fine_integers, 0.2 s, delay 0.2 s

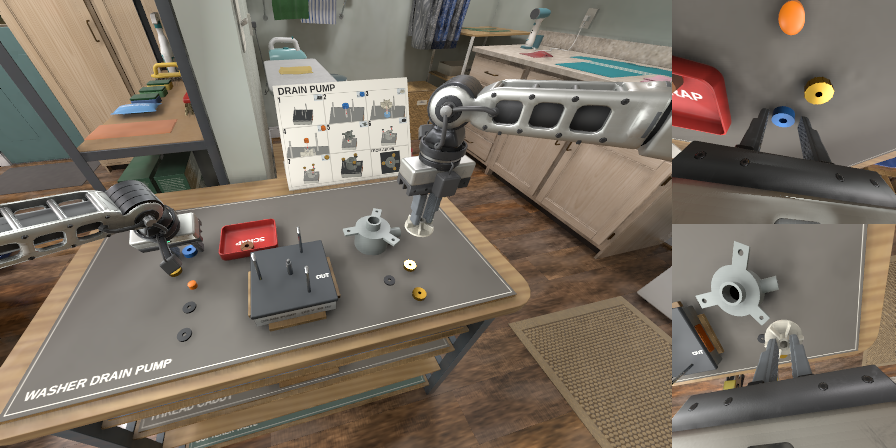R 468 -247 143, 0 0 -100, 7 -100 0, 17. L 580 249 26, 41 5 -91, -11 99 0, 42. Base. Camera 122 -15 466, 73 -13 -67, -18 -98 0
46837,-24670,14251,-31389,-1169,-2,1688,58033,24933,2622,-1500,27166,355,4180,0,0,0

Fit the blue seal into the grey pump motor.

46828,-24684,14265,-31390,-1162,-19,1197,58153,24871,2433,-1675,30607,113,4180,-19,-3,1
